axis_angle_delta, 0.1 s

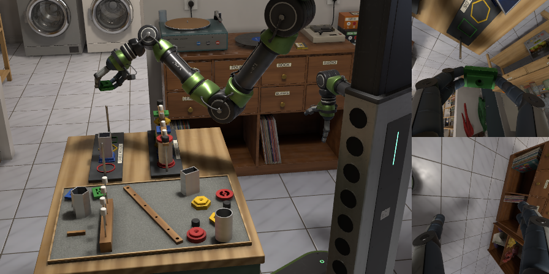R 384 -303 759, 50 -13 -86, 83 -22 51, 126, tips 0 -75 146, 12 74 147, -12 74 147. L 636 542 1078, 54 24 -80, -16 97 19, 51, tips 0 33 145, 12 -34 146, -12 -34 147. Base. Camera -963 1337 1717, 71 -55 -44, -62 -79 -1

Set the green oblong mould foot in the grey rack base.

right position: 0.0 0.0 0.0; index: 0.0 0.0 0.0; middle: 0.0 0.0 0.0
left position: 2.9 -0.6 -1.8; rotation: 0.30 0.46 -0.84 17.9; gripper: 3.6; thumb: 0.0 -1.5 -0.3; index: 0.0 1.2 -0.2; middle: 0.0 1.3 -0.2
base: 0.0 0.0 0.0
